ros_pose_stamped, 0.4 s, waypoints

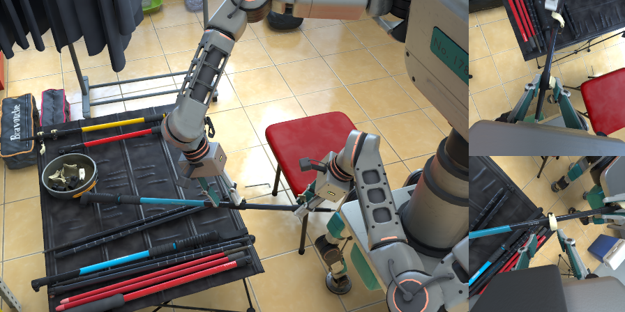R 562 -195 204, -32 17 -93, -80 47 36, 50. L 377 -113 202, 32 -23 -92, -51 -86 4, 30. Camera 771 527 1166, -21 -65 -73, -95 30 0
right_pose: {position: {x: 0.5623, y: -0.1948, z: 0.2039}, orientation: {x: 0.490, y: -0.852, z: -0.157, w: 0.098}}
right_gripper: {position: 0.0499}
left_pose: {position: {x: 0.3774, y: -0.1133, z: 0.2022}, orientation: {x: 0.945, y: -0.256, z: 0.190, w: 0.072}}
left_gripper: {position: 0.0299}

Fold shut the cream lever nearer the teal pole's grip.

right_pose: {position: {x: 0.5600, y: -0.1949, z: 0.1793}, orientation: {x: 0.470, y: -0.866, z: -0.140, w: 0.100}}
left_pose: {position: {x: 0.3773, y: -0.1129, z: 0.2025}, orientation: {x: 0.945, y: -0.255, z: 0.192, w: 0.072}}
left_gripper: {position: 0.0000}
